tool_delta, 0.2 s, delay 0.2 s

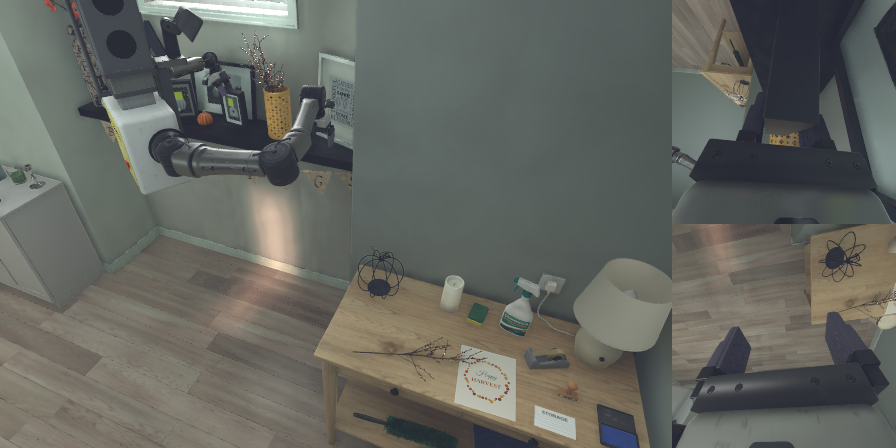R -70 688 1381, 5 99 12, 94 0 -35, 94. L -573 777 2116, 44 86 -25, 51 -1 86, 40. Base. Camera 1380, 0 62 79, 100 0 0

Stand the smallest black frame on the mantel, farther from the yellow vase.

R501500500 L543474486493499487493 B500500500
